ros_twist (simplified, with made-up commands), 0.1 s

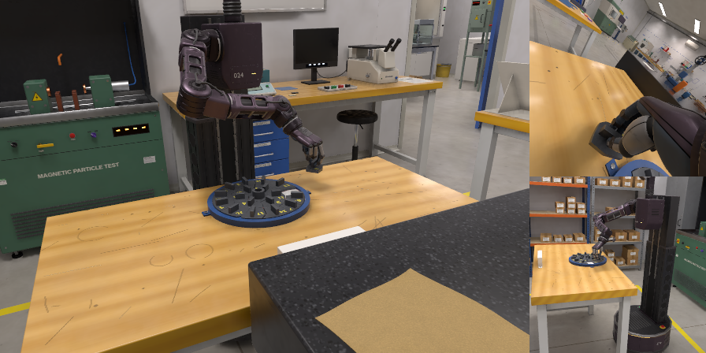R 467 30 85, 7 10 -99, 91 40 10, 5, tips 12 30 104, 20 47 106, 5 48 105, -8 35 48, -18 35 43. Base. Camera 1361 -725 497, -79 50 -36, 55 84 -3

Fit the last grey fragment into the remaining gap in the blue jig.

twist: {linear: {x: 0.031, y: -0.201, z: 0.005}, angular: {x: 0.10, y: -0.11, z: -1.16}}
gripper: {position: 0.000}
thumb: {thumb_x: 0.000, thumb_y: 0.000, thumb_z: 0.000}
index: {index_x: 0.000, index_y: 0.000, index_z: 0.000}
middle: {middle_x: 0.000, middle_y: 0.000, middle_z: 0.000}
ring: {ring_x: 0.000, ring_y: 0.000, ring_z: 0.000}
little: {little_x: 0.000, little_y: 0.000, little_z: 0.000}
cmd_vel: {linear: {x: 0.000, y: 0.000}, angular: {z: 0.00}}
